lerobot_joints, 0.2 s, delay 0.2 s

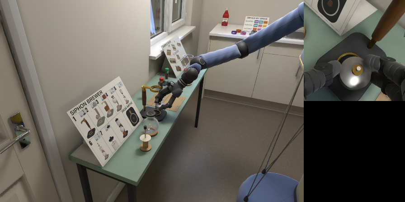R joints 47 20 -71 91 -31 -51 155, 855 148 79, 59 33 -73, 63 -76 16, 40, tips 0 -32 176, 15 25 177, -15 35 178. Torso joints 819. Base. Camera 423 1225 775, 36 -79 -50, -91 -41 0
{"j1.pos": 46.5, "j2.pos": 20.0, "j3.pos": -70.9, "j4.pos": 91.2, "j5.pos": -30.7, "j6.pos": -51.0, "j7.pos": 155.4, "grip.pos": 26, "thumb_x.pos": 0.0, "thumb_y.pos": -32.5, "thumb_z.pos": 176.5, "index_x.pos": 15.2, "index_y.pos": 24.9, "index_z.pos": 176.6, "middle_x.pos": -15.2, "middle_y.pos": 35.5, "middle_z.pos": 178.5, "t1.pos": 819.1, "forward.pos": 0.0, "left.pos": 0.0, "turn_left.pos": 0.0}

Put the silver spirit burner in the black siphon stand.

{"j1.pos": 44.9, "j2.pos": 19.6, "j3.pos": -69.9, "j4.pos": 91.6, "j5.pos": -28.8, "j6.pos": -52.4, "j7.pos": 153.4, "grip.pos": 16, "thumb_x.pos": 0.0, "thumb_y.pos": -24.4, "thumb_z.pos": 174.5, "index_x.pos": 15.2, "index_y.pos": 24.5, "index_z.pos": 176.6, "middle_x.pos": -15.2, "middle_y.pos": 21.5, "middle_z.pos": 175.5, "t1.pos": 819.9, "forward.pos": -0.1, "left.pos": 0.0, "turn_left.pos": 0.0}
